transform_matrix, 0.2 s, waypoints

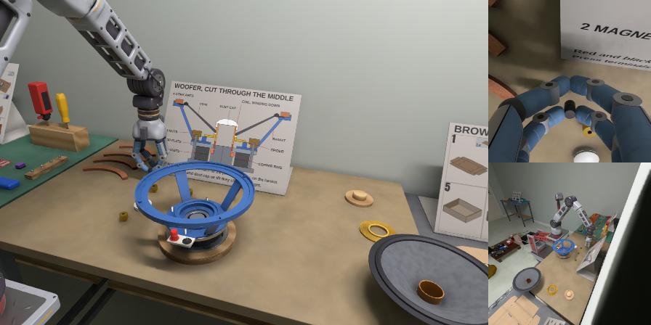R 848 -65 47, -4 0 -100, 16 -99 -1, 0, tips 19 -5 146, 18 7 146, -18 13 147, -18 -13 147. Base. Camera 108 -533 488, 87 21 -45, 26 -96 5
matrix: 0.986 0.163 -0.041 0.848 0.163 -0.987 -0.001 -0.065 -0.041 -0.006 -0.999 0.047; gripper: 0.000; thumb: 0.019 -0.005 0.146; index: 0.018 0.007 0.146; middle: -0.018 0.013 0.147; ring: -0.018 -0.013 0.147
base: 0.000 0.000 0.000

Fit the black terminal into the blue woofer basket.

matrix: 0.988 0.152 -0.037 0.840 0.152 -0.988 -0.003 -0.072 -0.037 -0.003 -0.999 0.061; thumb: 0.019 0.000 0.144; index: 0.018 -0.001 0.143; middle: -0.018 0.003 0.144; ring: -0.018 -0.004 0.144
